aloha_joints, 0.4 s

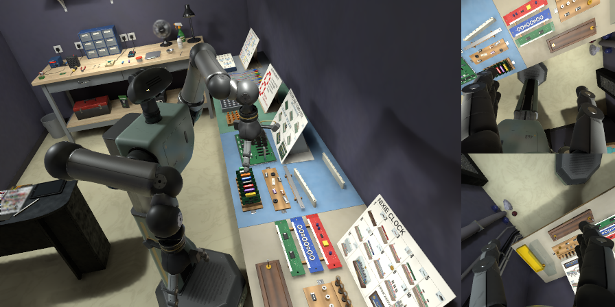R joints -6 139 1 94 -77 48 13, 429 -525 450, 0 0 -100, 0 100 0, 126, tips 0 -75 145, 23 74 147, 0 74 147, -23 74 147. L joints 152 -11 -124 72 -68 72 -103, 480 -76 527, 0 0 -100, 0 -100 0, 126, tips 0 76 145, 23 -74 147, 0 -74 147, -23 -74 147. Torso joints 804. Base. Camera 789 -895 1188, -35 73 -59, 93 34 -13
[2.658, -0.200, -2.168, 1.252, -1.194, 1.258, -1.790, 1.00, 0.000, 0.076, 0.145, 0.023, -0.074, 0.147, 0.000, -0.074, 0.147, -0.023, -0.074, 0.147, -0.113, 2.424, 0.025, 1.639, -1.350, 0.834, 0.229, 1.00, 0.000, -0.075, 0.145, 0.023, 0.074, 0.147, 0.000, 0.074, 0.147, -0.023, 0.074, 0.147, 0.804, 0.000, 0.000, 0.000]

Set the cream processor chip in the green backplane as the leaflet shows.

[2.646, -0.151, -2.138, 1.302, -1.220, 1.212, -1.744, 0.97, 0.000, 0.070, 0.145, 0.023, -0.068, 0.147, 0.000, -0.068, 0.147, -0.023, -0.068, 0.147, -0.112, 2.427, 0.026, 1.639, -1.351, 0.836, 0.230, 1.00, 0.000, -0.075, 0.145, 0.023, 0.074, 0.147, 0.000, 0.074, 0.147, -0.023, 0.074, 0.147, 0.804, 0.000, 0.000, 0.000]
